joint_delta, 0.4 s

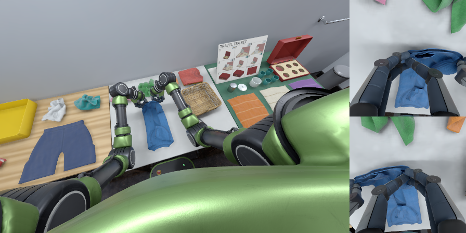R joints -13 19 91 37 -91 111, 590 -36 876, 11 0 -99, -5 -100 0, 0, tips 0 -6 144, 12 3 146, -12 5 147. L joints -7 16 95 38 -95 107, 582 89 876, 11 0 -99, 5 -100 1, 0, tips 0 3 143, 12 -4 147, -12 1 145. Torso joints 618. Base. Camera 94 -16 1602, 42 -12 -90, -27 -96 0

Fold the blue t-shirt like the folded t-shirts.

R487438632486477527500t500525485i500480488m500476486 L495441625497477522500t500476485i500523487m500518489 B500500500
